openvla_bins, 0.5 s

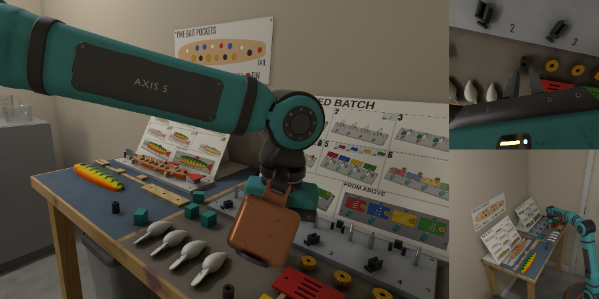R 86 171 448, -3 97 25, 96 10 -26, 21. Base. Camera 300, 3 -97 -26

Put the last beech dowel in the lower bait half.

128 128 128 130 128 129 0 128 128 128
